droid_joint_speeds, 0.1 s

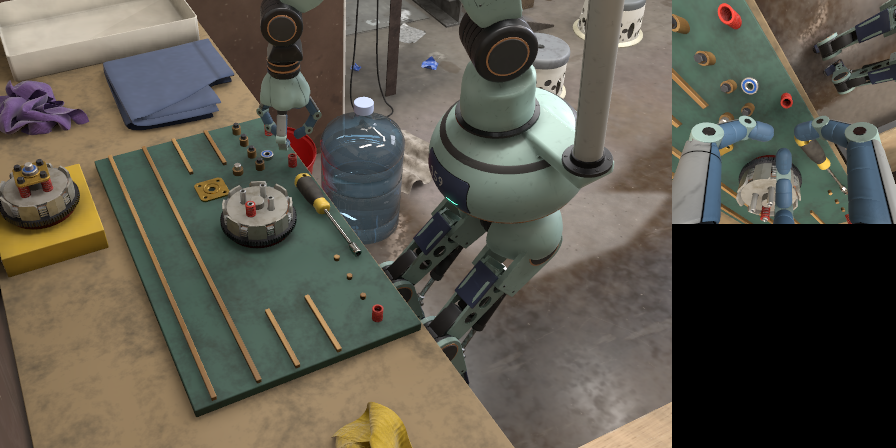R joints 17 11 124 6 35 -139, 346 -109 95, 0 1 -100, -46 89 1, 26, tips 0 -21 133, 19 10 133, -18 10 133. Torso joints 228. Base. Camera 785 989 940, -33 -67 -67, -90 44 0

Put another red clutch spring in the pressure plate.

[0.08, 0.20, 0.09, 0.06, -0.27, -0.19, 0.81, 0.000, 0.000, 0.000, 0.000, 0.000, 0.000, 0.000, 0.000, 0.000, 0.000, 0.000, 0.000, 0.00]
